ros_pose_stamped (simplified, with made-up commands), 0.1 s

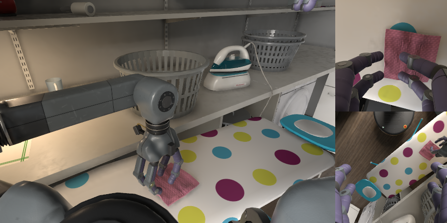R 450 -53 465, 0 0 -100, 0 100 0, 151, tips 22 -87 176, 22 87 176, -22 87 176, -22 -87 176. L 430 295 9, 0 0 -100, 84 -55 0, 29, tips 22 24 176, 22 -24 176, -22 -24 176, -22 24 176. Camera 15 187 464, 86 17 -47, 19 -98 -1
right_pose: {position: {x: 0.4497, y: -0.0530, z: 0.4646}, orientation: {x: 0.000, y: -1.000, z: 0.000, w: 0.000}}
right_gripper: {position: 0.1513}
right_thumb: {thumb_x: 0.0221, thumb_y: -0.0874, thumb_z: 0.1760}
right_index: {index_x: 0.0221, index_y: 0.0872, index_z: 0.1761}
right_middle: {middle_x: -0.0221, middle_y: 0.0872, middle_z: 0.1761}
right_ring: {ring_x: -0.0221, ring_y: -0.0872, ring_z: 0.1761}
left_pose: {position: {x: 0.4296, y: 0.2953, z: 0.0089}, orientation: {x: 0.879, y: 0.477, z: 0.001, w: 0.000}}
left_gripper: {position: 0.0294}
left_thumb: {thumb_x: 0.0220, thumb_y: 0.0243, thumb_z: 0.1758}
left_index: {index_x: 0.0221, index_y: -0.0243, index_z: 0.1758}
left_middle: {middle_x: -0.0221, middle_y: -0.0239, middle_z: 0.1757}
left_ring: {ring_x: -0.0221, ring_y: 0.0243, ring_z: 0.1757}

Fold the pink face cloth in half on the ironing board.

right_pose: {position: {x: 0.4493, y: -0.0525, z: 0.4648}, orientation: {x: 0.000, y: -1.000, z: 0.000, w: 0.000}}
left_pose: {position: {x: 0.4366, y: 0.2919, z: 0.0057}, orientation: {x: 0.883, y: 0.469, z: 0.001, w: 0.001}}
left_gripper: {position: 0.0243}
left_thumb: {thumb_x: 0.0220, thumb_y: 0.0193, thumb_z: 0.1758}
left_index: {index_x: 0.0221, index_y: -0.0193, index_z: 0.1758}
left_middle: {middle_x: -0.0221, middle_y: -0.0189, middle_z: 0.1757}
left_ring: {ring_x: -0.0221, ring_y: 0.0203, ring_z: 0.1757}
